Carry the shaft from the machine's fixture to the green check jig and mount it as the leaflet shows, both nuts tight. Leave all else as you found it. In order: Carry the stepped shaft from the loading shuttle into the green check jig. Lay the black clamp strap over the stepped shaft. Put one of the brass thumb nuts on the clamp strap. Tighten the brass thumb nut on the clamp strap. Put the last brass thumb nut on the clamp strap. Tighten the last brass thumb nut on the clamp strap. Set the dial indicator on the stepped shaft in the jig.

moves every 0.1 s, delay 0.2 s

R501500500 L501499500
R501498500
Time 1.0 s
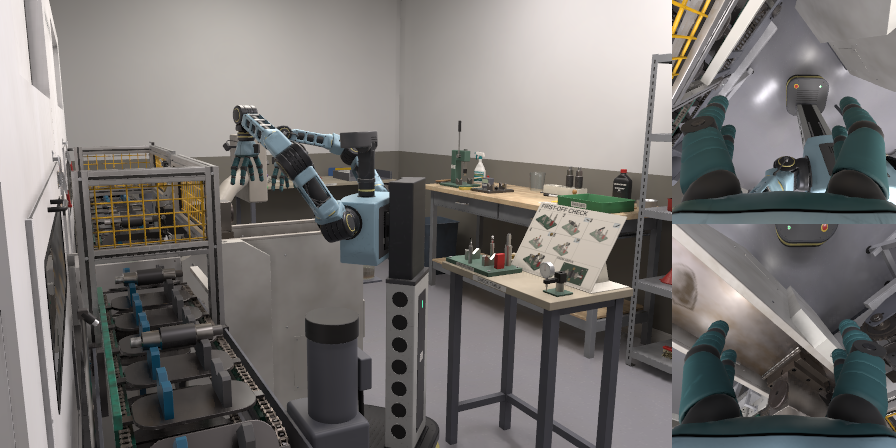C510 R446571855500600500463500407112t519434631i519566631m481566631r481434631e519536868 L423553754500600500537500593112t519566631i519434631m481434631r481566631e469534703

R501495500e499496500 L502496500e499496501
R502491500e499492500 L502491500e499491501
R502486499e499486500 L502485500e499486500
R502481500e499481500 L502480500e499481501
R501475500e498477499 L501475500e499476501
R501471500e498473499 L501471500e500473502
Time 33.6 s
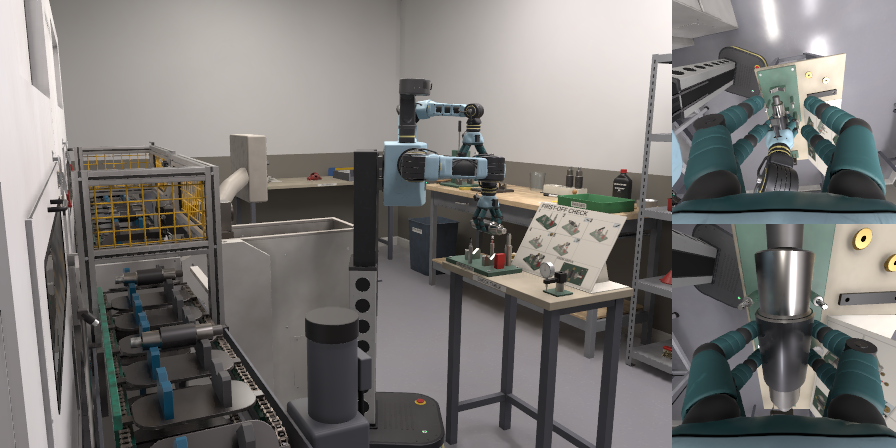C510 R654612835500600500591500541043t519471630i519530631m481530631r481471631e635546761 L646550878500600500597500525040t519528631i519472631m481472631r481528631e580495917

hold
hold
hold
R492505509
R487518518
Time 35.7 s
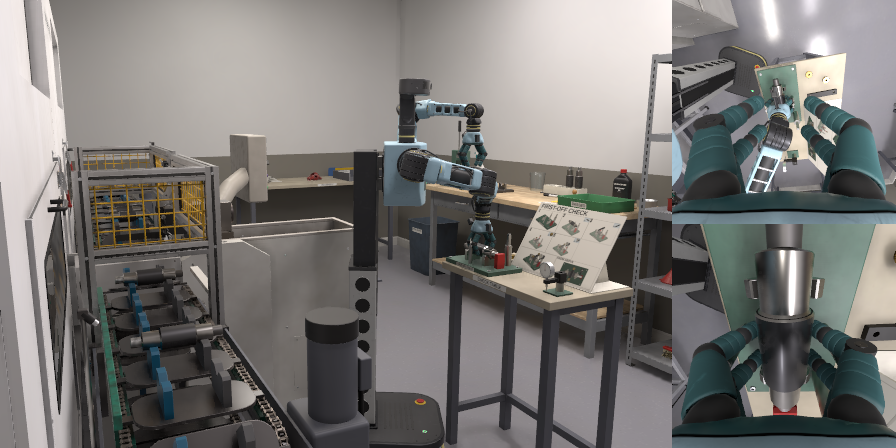C510 R650638842500600500591500541043t519471630i519530631m481530631r481471631e631559771 L646549878500600500597500525040t519528631i519472631m481472631r481528631e580495917

L505499511496499497500
L510500522493498495500e494516516
L515503534490498493500e491524521
L519510544487498492500e490533526
L522520551484499491500e491545530
L525533554483501490500e495555532
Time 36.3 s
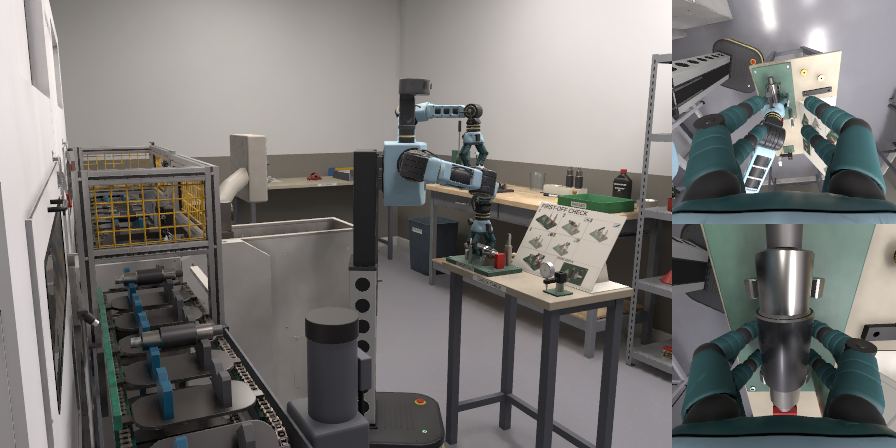C510 R651638842500600500591500541043t519471630i519530631m481530631r481471631e631559771 L650550885505599491596498526040t519528631i519472631m481472631r481528631e577502924

L527549551483504490500e503564530
L529567541484508491500e511572526
L531583525487513493500e522578520
L533596504490518494500e535577511
Re500498500 L534603481494525495500e547575501
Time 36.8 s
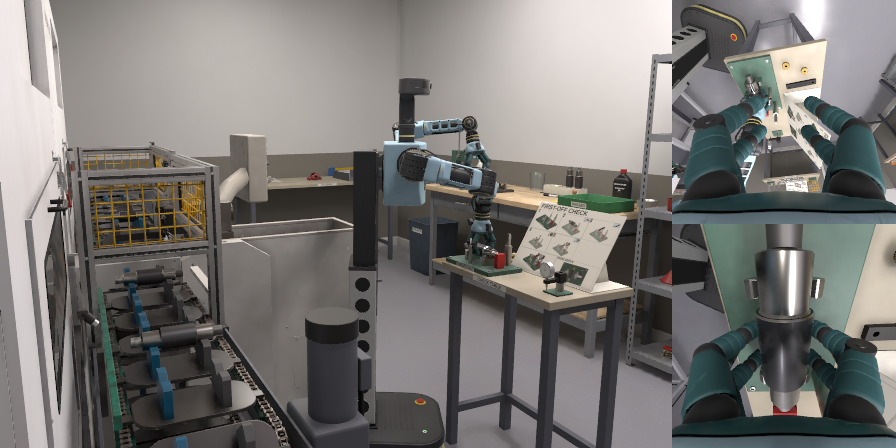C510 R651638842500600500591500541043t519471630i519530631m481530631r481471631e631559771 L662567905516593466597492524040t519528631i519472631m481472631r481528631e578527935

L534605459498531495500e557569490
L533600443504537494500e563557480
L530590432509542492500e568544471
L527577431514545491500e570528464
L524563436517546490500e566516460
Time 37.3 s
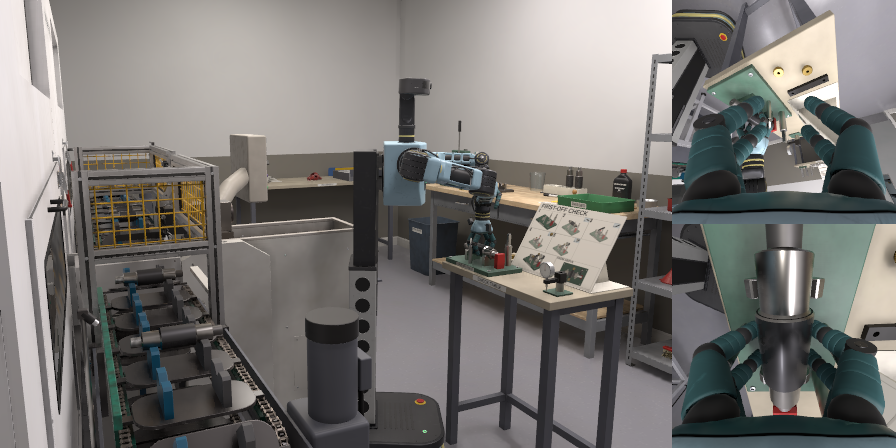C510 R651638842500600500591500541043t519471630i519530631m481530631r481471631e631559770 L674603898507589455599488493040t519528631i519472631m481472631r481528631e594550934

L523550447520545489500e561505458
L522537459522543489500e554497458
L522525470522539489500e546492460
L521515480520533490500e535489466
L518508487517526491500e527489472
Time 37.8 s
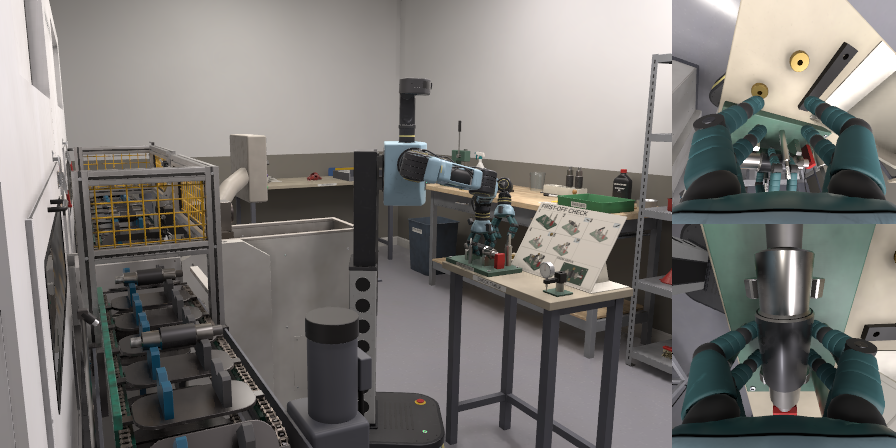C510 R651638842500600500591500541043t519471630i519530631m481530631r481471631e631559771 L685631874495597477570487430040t519528631i519472631m481472631r481528631e623556916

L514503493513519493500e519491479
L508500496509512495500e512494486
hold
hold
hold
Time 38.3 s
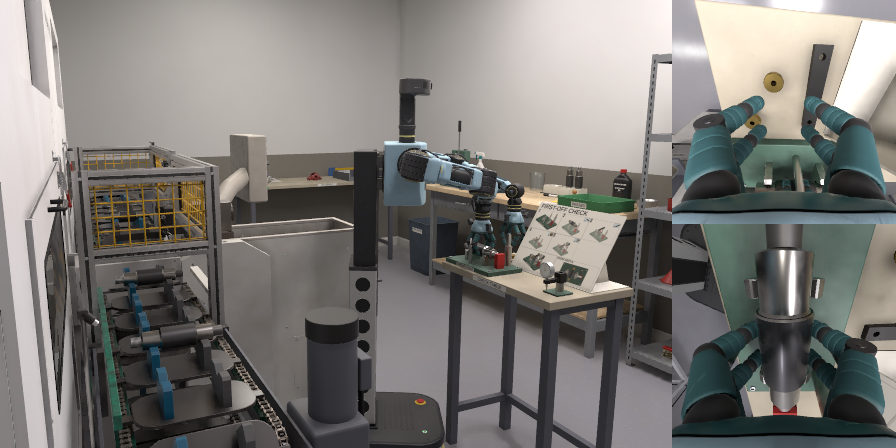C510 R651638842500600500591500541043t519471630i519530631m481530631r481471631e631559771 L692635870500600497545498411040t519528631i519472631m481472631r481528631e630553908

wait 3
L499498498
hold
L499498498
hold
hold
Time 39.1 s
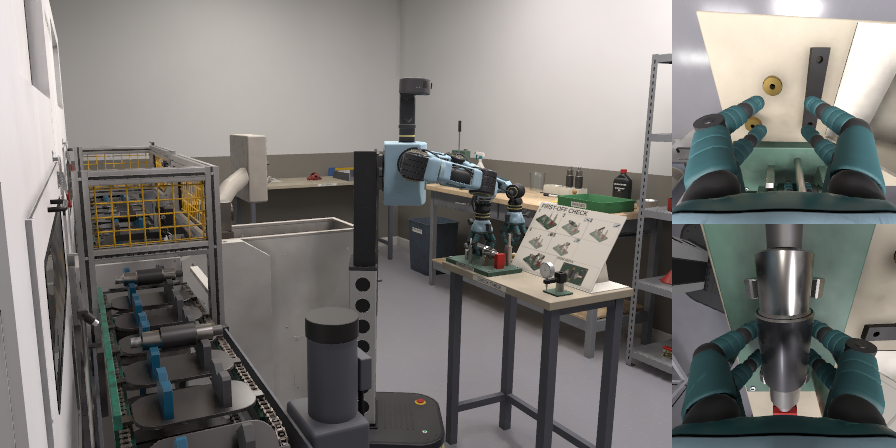C510 R651638842500600500591500541043t519471630i519530631m481530631r481471631e631559771 L693635870501600498544498410040t519528631i519472631m481472631r481528631e630553908

R498500499t500517495i500473491m500474491r500526491
Rt500502500i500497500m500497500r500502500
Rt500498500i500502500m500502500r500498500
Rt500496500i500504500m500504500r500496500
Rt500492500i500507500m500507500r500491500
Rt500491501i500507500m500507500r500491500
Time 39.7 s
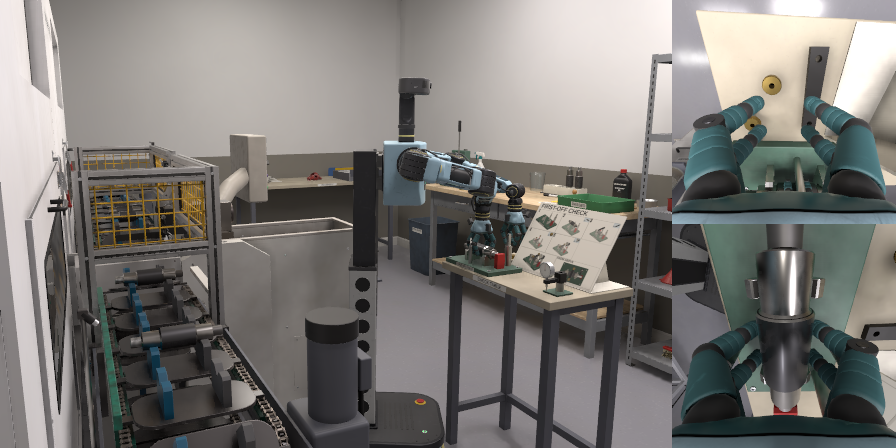C510 R650638842500600500591500541049t519469630i519533631m481533631r481469631e631559771 L692634870501600498544498410040t519528631i519472631m481472631r481528631e630553908

Rt500494501i500505500m500505500r500494500
Ri500502500m500502500
R499496498 L500503496
R499490498 L504514490
R500480498 L507523484
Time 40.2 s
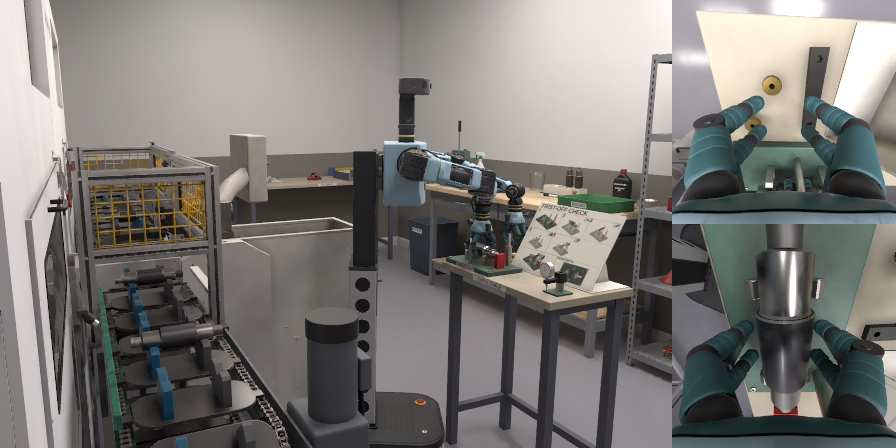C510 R650638842500600500591500541062t519461631i519539631m481539631r481461631e631559771 L693634870501600498544498410040t519528631i519472631m481472631r481528631e630553908

R500468499 L508528480
R499457499 L508526479
R498449499 L507522480
R500446495499502500500t500505500i500495500m500495500r500505500 L506517482
R504445487499506500500 L504515486
